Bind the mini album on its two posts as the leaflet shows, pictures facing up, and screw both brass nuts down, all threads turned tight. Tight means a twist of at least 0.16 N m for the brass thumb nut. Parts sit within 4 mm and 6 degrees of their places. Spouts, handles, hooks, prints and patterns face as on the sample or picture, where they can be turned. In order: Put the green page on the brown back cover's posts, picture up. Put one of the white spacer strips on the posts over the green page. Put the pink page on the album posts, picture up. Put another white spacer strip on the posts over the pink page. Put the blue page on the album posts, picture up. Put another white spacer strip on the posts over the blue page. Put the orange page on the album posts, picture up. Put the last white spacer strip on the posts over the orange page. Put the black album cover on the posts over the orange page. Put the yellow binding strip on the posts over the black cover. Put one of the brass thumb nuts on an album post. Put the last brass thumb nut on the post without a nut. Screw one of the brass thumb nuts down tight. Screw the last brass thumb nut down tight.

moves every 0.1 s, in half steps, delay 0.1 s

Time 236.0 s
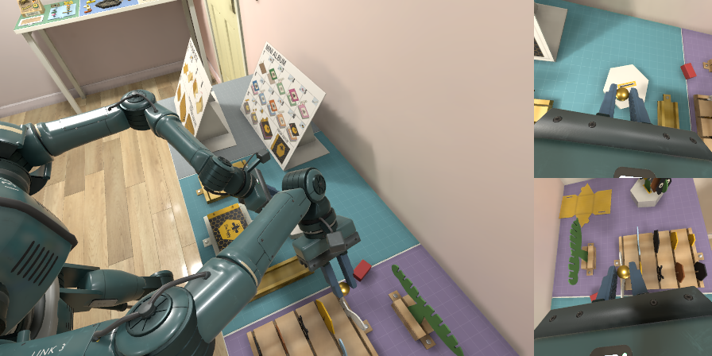C549 R526641299532577445414500450022e465586268 L499655364564575519529500404022e410605405

R486502512500484500500 L483496509500510500500
R470504524500468500500 L465492517500520500500
R457504534500456500500 L449490529500528500500
R452506540499450501500 L440490532500532500500
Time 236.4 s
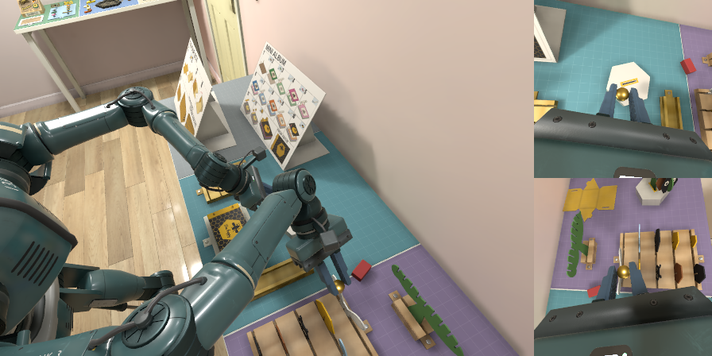C549 R523641301538577449420500440022e465584265 L495654366565575515523500403022e406605410

R449508543499446501500 L435490532501536499500
R446508546500444500500 L432490532501538499500
R445510547500442503500 L432492532500538500500
R444510549500442503500e499498483 L432494532500538500500e413484552
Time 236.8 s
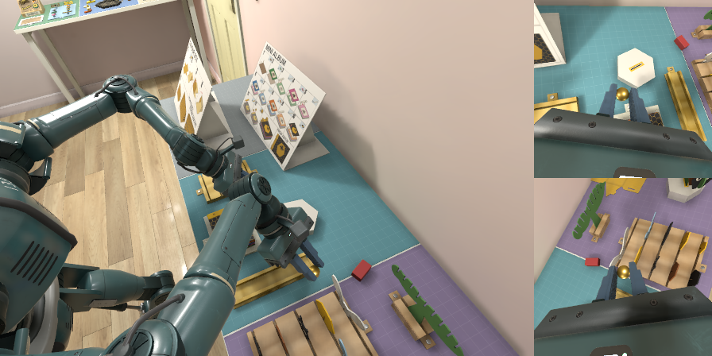C549 R512643310555577468449500414022e465581257 L481652372567574498497500400022e390603425

R442510547499444501500e497490480 L432496529500538500500
R439510547500444500500e497490480 L432500529500540500500
R441510549501442501500e497492480 L433502528500540500500
R441510549500442503500e498498485 L434506523500538500500
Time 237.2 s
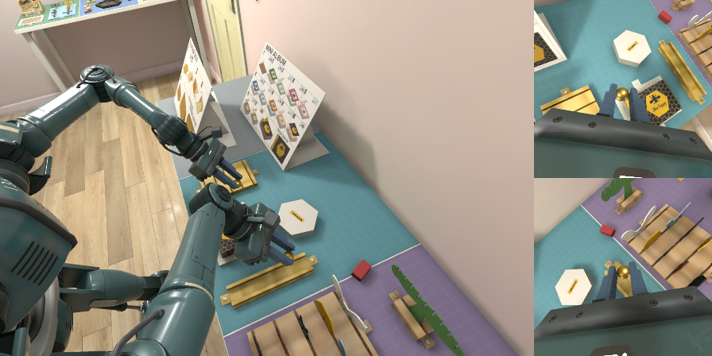C549 R499645320563577493489500401022e464579253 L466651379564574479469500405022e372601435

R438512549499444501500 L440508520500534500500
R437514550499444501500 L447508519501530501500
R437514550501442501500 L458506516501524501500
R437514550501442501500e500504497 L471504511500518500500
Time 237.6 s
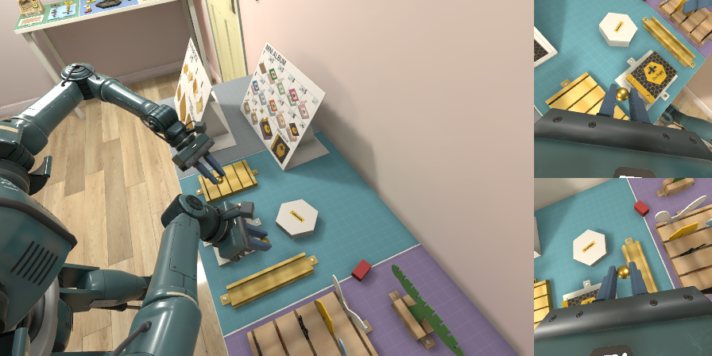C549 R486647331560578519532499405022e464580250 L453653384556574464446500416022e357601439

R434516550500444500500 L485502505500510500500
R432516552499444501500
R431518550499442501500
R429518549501442501500e502508515
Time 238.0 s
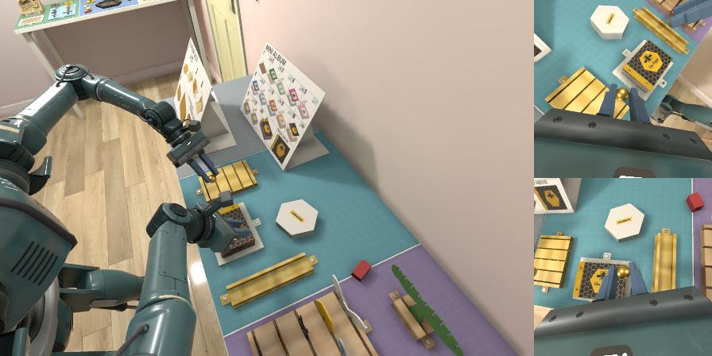C549 R472650342547578542568499427022e464581251 L449653385553574459439500421022e353601440

R429518549501442501500e502504518
R431518548500444500500e502502524
R438518543499448501500e501500528
R443518537499454501500e500494530
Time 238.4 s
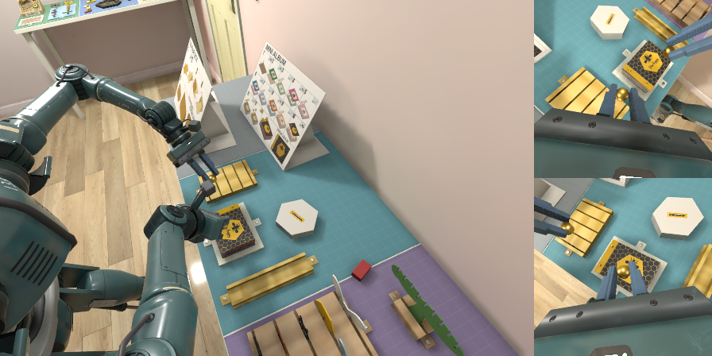C549 R457654353525578558592500461022e465582255 L449653385553574459439500421022e353601440

R461520527500468500500e501502525
R475526515500480500500e503516517
R489530506e505522510
R497528503501498501500e504520504
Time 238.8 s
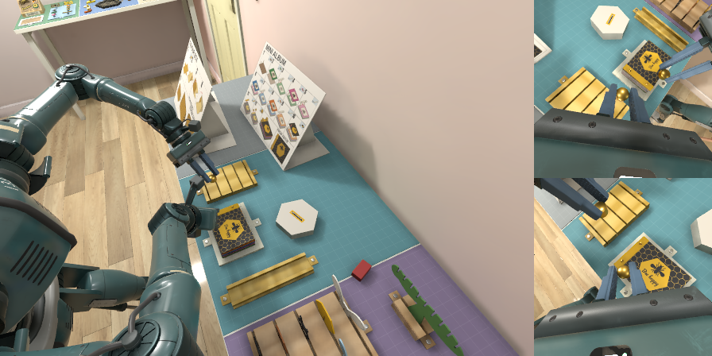C549 R448658359509578562599500486022e465583261 L449653385553574459439500421022e353601440

R500518500
hold
hold
hold
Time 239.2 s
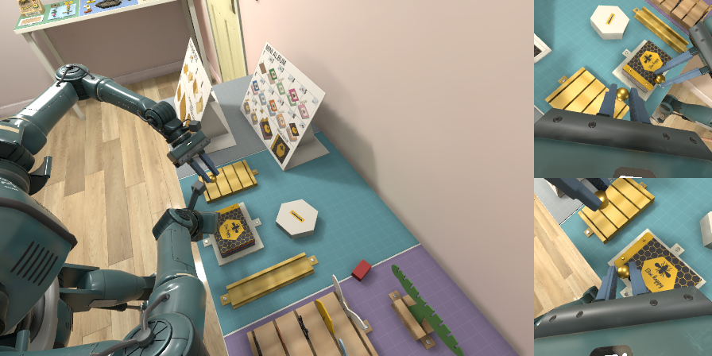C549 R448662359508578562599500487022e466586261 L449653385553574459439500421022e353601440

R503500511
R505500524
R507502531
R505502530
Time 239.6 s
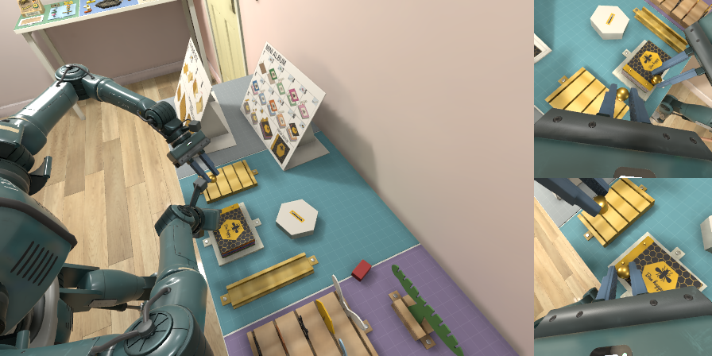C549 R448662362508578562599500487022e466586263 L449653385553574459439500421022e353601440

R503506520
R500510511500500497500
R502512504
R500514500500500500500
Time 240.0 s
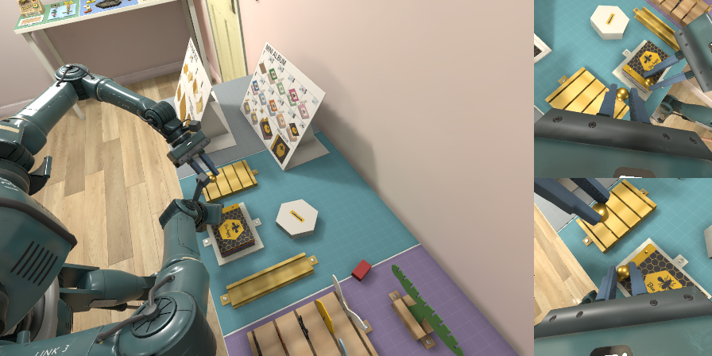C549 R449664366509578562599499487022e465588268 L449653385553574459439500421022e353601440

R500516500
hold
hold
hold
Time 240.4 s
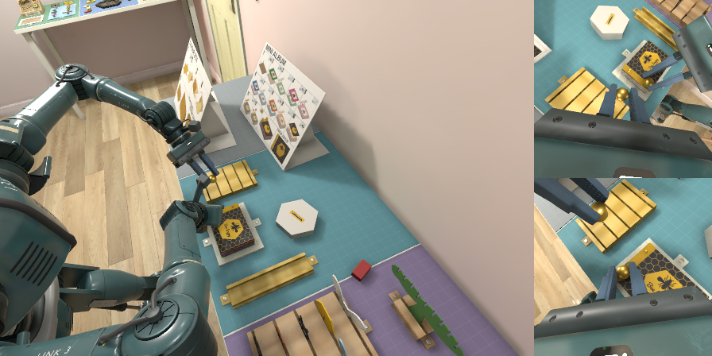C549 R449664366509577563599500487022e466589267 L449653385553574459439500421022e353601440

hold
hold
hold
R500504500
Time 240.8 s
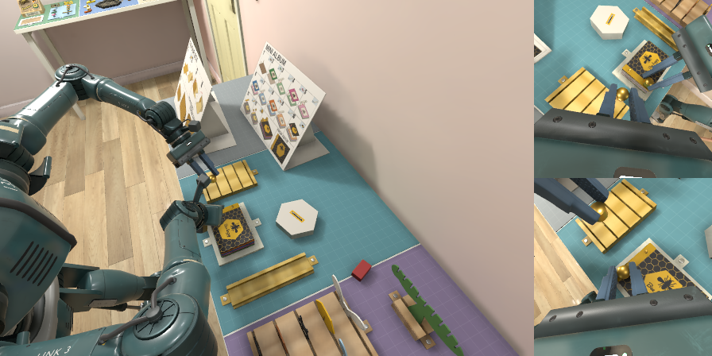C549 R449664366509577563599500487022e466589268 L449653385553574459439500421022e353601440

R500496500e496484507
R500492500e497486503
R497490500e499488499
R499494499e500494497
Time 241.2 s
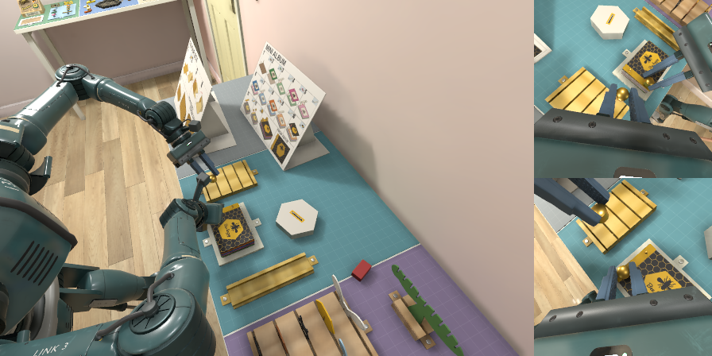C549 R449663366508578562599500487022e465587268 L449653385553574459439500421022e353601440

hold
hold
hold
hold
R501500501493500496500
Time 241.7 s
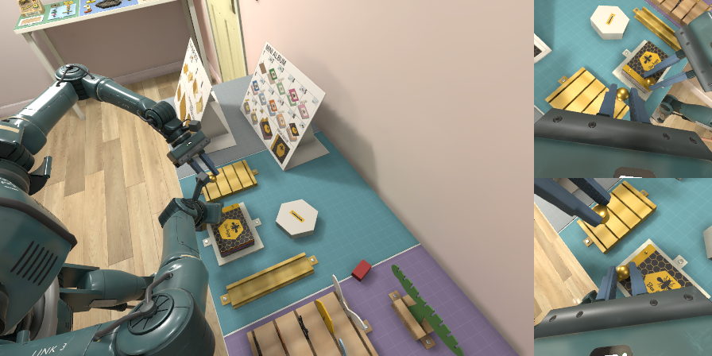C549 R449663366508578562599500487022e465586268 L449653385553574459439500421022e353601440

R500500503484500491500
R499500504481500491500
R500500503483500492500
hold
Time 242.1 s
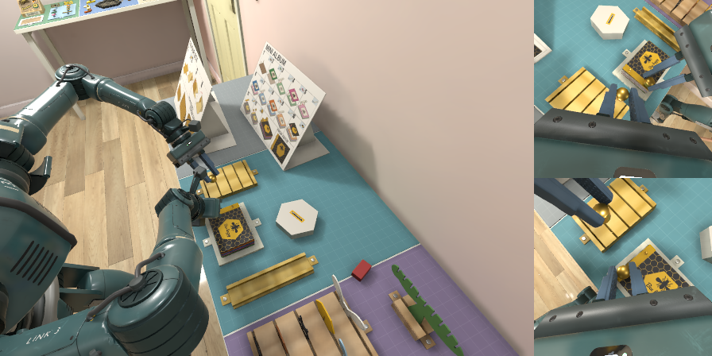C549 R449663367512583554599493487022e463582273 L449653385553574459439500421022e353601440

hold
hold
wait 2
R497502500
hold
